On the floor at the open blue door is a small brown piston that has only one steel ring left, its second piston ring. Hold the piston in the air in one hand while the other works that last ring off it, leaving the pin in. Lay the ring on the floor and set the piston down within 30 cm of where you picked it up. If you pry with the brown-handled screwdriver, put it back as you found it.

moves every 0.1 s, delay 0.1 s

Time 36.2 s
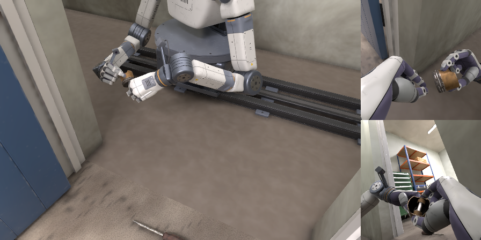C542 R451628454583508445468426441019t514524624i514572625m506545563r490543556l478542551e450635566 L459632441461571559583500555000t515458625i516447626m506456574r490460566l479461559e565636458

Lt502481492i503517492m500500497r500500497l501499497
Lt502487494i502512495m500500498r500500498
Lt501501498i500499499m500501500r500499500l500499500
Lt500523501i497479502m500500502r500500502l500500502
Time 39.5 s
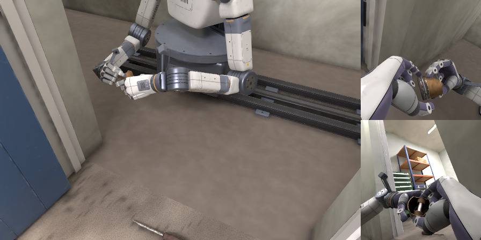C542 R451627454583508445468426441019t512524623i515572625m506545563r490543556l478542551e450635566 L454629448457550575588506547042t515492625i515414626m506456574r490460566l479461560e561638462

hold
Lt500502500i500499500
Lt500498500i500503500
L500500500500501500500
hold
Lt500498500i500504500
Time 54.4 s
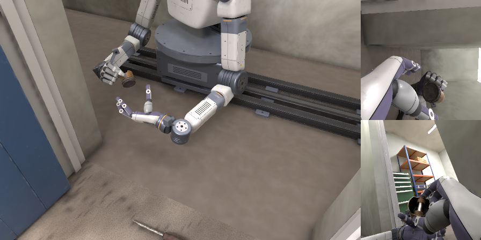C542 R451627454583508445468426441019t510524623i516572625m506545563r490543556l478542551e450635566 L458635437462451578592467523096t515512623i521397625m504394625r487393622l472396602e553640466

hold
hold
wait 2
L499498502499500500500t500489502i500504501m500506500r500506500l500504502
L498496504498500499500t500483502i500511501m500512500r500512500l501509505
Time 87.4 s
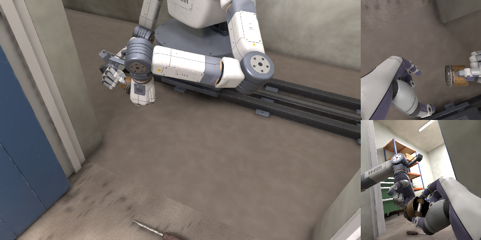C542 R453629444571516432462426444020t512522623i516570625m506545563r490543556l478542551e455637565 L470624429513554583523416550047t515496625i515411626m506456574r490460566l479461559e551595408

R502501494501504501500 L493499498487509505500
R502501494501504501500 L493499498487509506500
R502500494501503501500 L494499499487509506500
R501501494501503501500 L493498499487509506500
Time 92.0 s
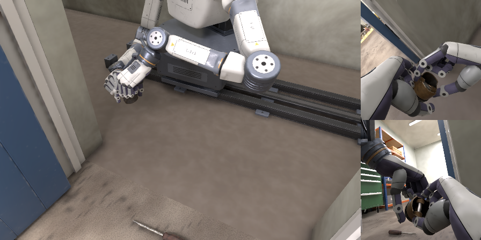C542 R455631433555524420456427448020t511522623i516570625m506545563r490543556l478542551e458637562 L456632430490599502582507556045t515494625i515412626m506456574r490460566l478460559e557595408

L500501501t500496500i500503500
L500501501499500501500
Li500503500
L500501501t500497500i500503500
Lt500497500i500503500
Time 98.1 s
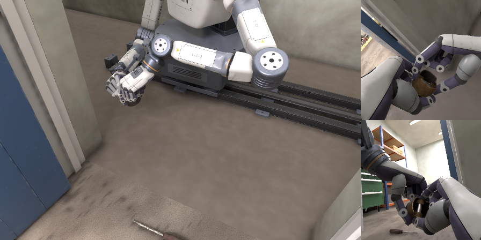C542 R456632432555525421457427447020t510522624i516570625m506545563r490543556l478542551e459637561 L458635427489599498587511548024t524481624i518430625m506454561r490457556l478458551e563593408

L505507489498501499500
hold
L505507490
hold
hold
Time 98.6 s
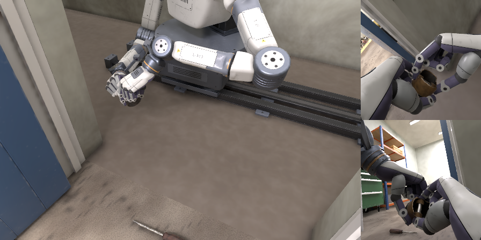C542 R457632432555525421457427447020t510522624i516570625m506545563r490543556l478542551e459637560 L458635427488599497588512545024t525481624i518430625m506454561r490457556l478458551e564592408

L505507489499499499500
L506507488498500499500
hold
hold
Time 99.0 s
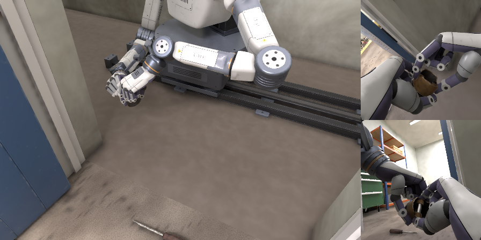C542 R457632432555525421457427447021t510522624i516570625m506545563r490543556l478542551e459637560 L459635426488599496589513544024t527481624i519431625m506454561r490457556l478458551e564592408

hold
L506508489499499499500
L506508488498500499500
L506508488
hold
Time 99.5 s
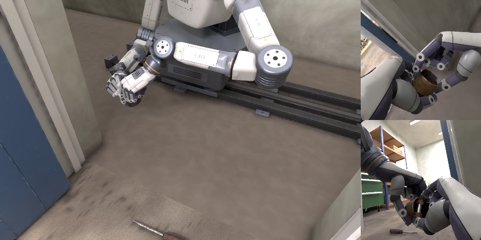C542 R457632432555525421457427447021t510521624i516570625m506545563r490543556l478542551e459637560 L459635426487599496589513543024t528481624i519431625m506454561r490457556l478458551e565591408

hold
L506508487498499498500
L507509486498500498500
hold
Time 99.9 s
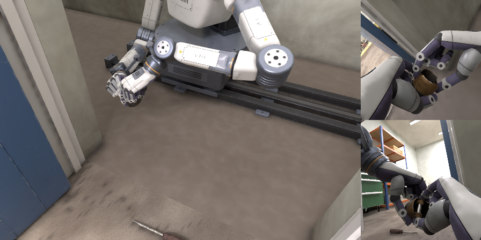C542 R457632432555525421457427447021t509521624i516570625m506545563r490543556l478542551e459637560 L459636426487599496590513542024t530481624i519431625m506454561r490457556l478458551e565591408

Lt489467490
hold
hold
L506507488498499498500
L507507487497500498500
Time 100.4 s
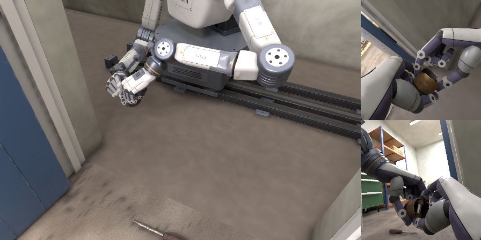C542 R456632432555525420457427447022t509520624i516569625m506545563r490543556l478542551e459637560 L459636425487599496590513542022t532479623i519431625m506454560r490457556l478458551e566590408

hold
L506507487498499499500
hold
hold
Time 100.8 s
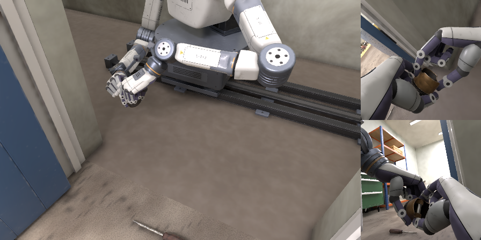C542 R457632432555525420457427447022t509520624i516569625m506545563r490543556l478542551e459637560 L459636425487599495591514540022t532479623i519431625m506454560r490457556l478458551e566590408

L507507486498499498500
L507508485497499498500
hold
L507507486498499499500
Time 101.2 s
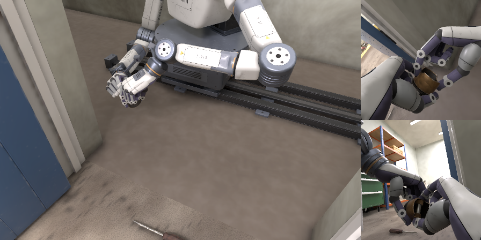C542 R457632432555525421457427447023t509520624i516570625m506545563r490543556l478542551e459637560 L460636424487599494591514539022t532479623i519431625m506454560r490457556l478458551e567589408

hold
hold
hold
L504506491500496498500
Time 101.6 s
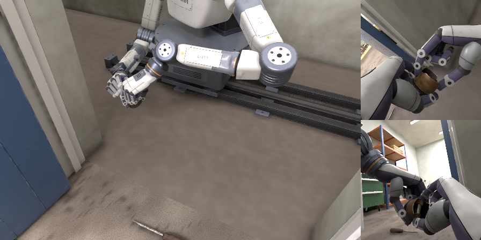C542 R457632431556525421457427447023t509520624i516570625m506545563r490543556l478542551e459637560 L460636424487599494591514538022t532479623i519432625m506454560r490457556l478458551e567589408

L502505494501495498500
L501504496501495499500
L500504498501495499500e496501499
L500503499501495499500
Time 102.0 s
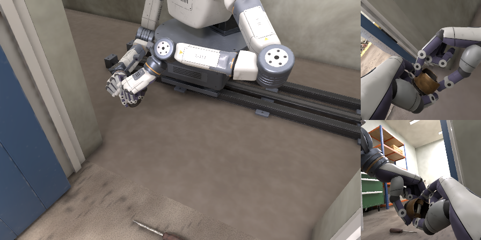C542 R456632432555525421457427447022t509520624i516570625m506545563r490543556l478542551e459637561 L459636425488599495590513542022t531480623i519432625m506454560r490457556l478458551e566590408

L499503501502495499500
L499502502502495499500
L499502503502495499500
L499502501
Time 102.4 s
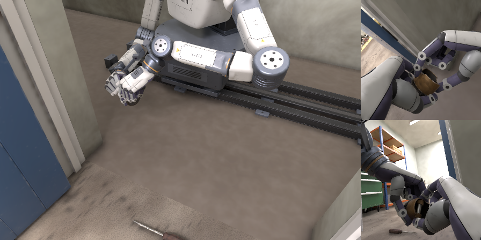C542 R455631433555525420457427447022t509520624i516569625m506545563r490543556l478542551e458638561 L458636427489599497587511547022t530480624i519432625m506454560r490457556l478458551e563592408

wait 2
Lt492466490
hold
R500500500
hold
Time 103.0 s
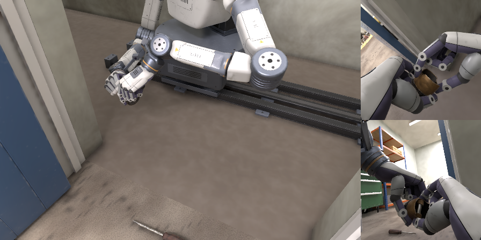C542 R455631433555525420456427447021t509520624i516569624m506545563r490543556l478542551e458638562 L458635428489599498586511550023t529481624i518432625m506454560r490457556l478458551e562593408

hold
hold
R500500500
hold
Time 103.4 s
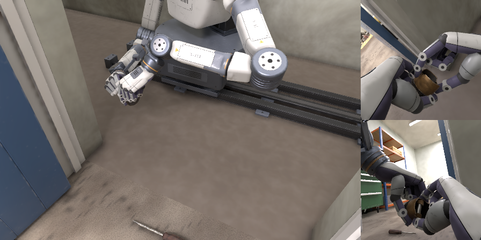C542 R455632433555524420456427448021t509520624i516569624m506545563r490543556l478542551e459638561 L458636427489599498586510550023t529481624i518432625m506454560r490457556l478458551e562593408

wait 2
Lt493466489
Rt504523494i502481494
Rt499500500i500499500
Rt500498500i500502500
Rt501497500i500504500
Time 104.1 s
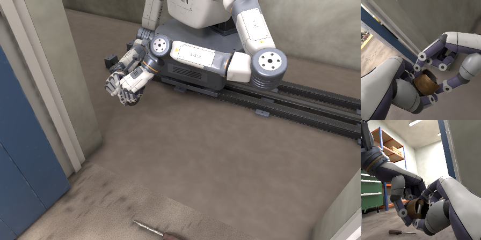C542 R455632433555524420456427448023t509519624i516569625m506545563r490543556l478542551e459638561 L458636427489599498586510550023t529481624i518433625m506454560r490457556l478458551e562593408

Rt503491499i500511500m500499503r500499502l500499501 Lt494469491i502525490
Rt506485500i500519501m500499507r500496504l501497503 Lt493476494i500519494r500499499l500500499
Rt507486500i500513501m500498507r500499505l500499504
Rt503496500i499509500m500500506r500499503l500499503
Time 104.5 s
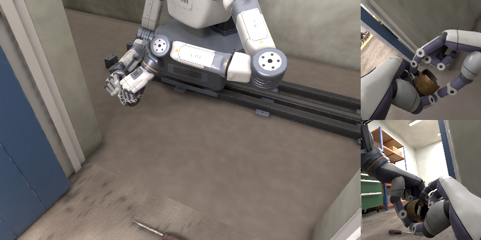C542 R455632433555524420456427448042t513505624i516582626m506544568r490541559l479540553e459638561 L458636427489599498586510550024t527482624i517432625m506454560r490457556l478458551e562593408

Rt501502500i499507499m500500505r500501504l500501504 Lt496472492i503522492
Rt500504500i499508499l501499504 Lt496468491i504525491
Ri499509499r500500503l501499504 Lt496465489i504528489
Ri498510499r500500502
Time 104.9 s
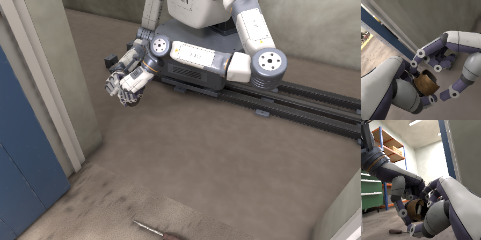C542 R455632433555524420456427448043t515505624i516583625m506543574r490541563l479539558e459638562 L458636427489599498586510550023t527482624i517432625m506454560r490457555l478458550e562593408

Lt496465489
Ri499510499r500499501
Ri499511499r500499501
hold
Ri499511499
Ri499512499
hold
Ri499512499
Ri499512499
